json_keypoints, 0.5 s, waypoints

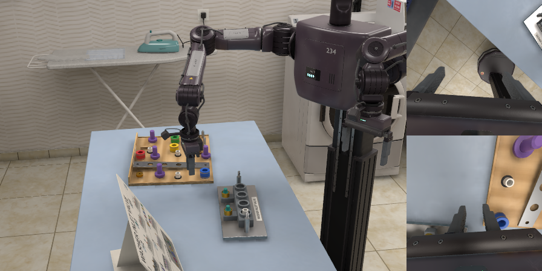R 498 -282 942, 0 0 -100, -50 -87 0, 31. L 400 345 1197, 0 0 -100, 0 -100 0, 110. Base. Camera 1603 1032 1861, -60 -68 -42, -74 67 -2
{"right": {"points": [497.9, -282.1, 1061.9, 510.4, -260.0, 941.9, 485.1, -304.2, 941.9]}, "left": {"points": [400.6, 345.1, 1316.9, 400.4, 280.0, 1197.0, 400.4, 410.0, 1196.9]}, "base": [0.0, 0.0, 0.000]}

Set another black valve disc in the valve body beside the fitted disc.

{"right": {"points": [489.0, -368.6, 1035.8, 501.7, -346.6, 915.7, 476.1, -391.3, 915.8]}, "left": {"points": [400.6, 344.4, 1317.1, 400.4, 279.3, 1197.2, 400.4, 409.3, 1197.1]}, "base": [-0.1, 0.1, 0.000]}
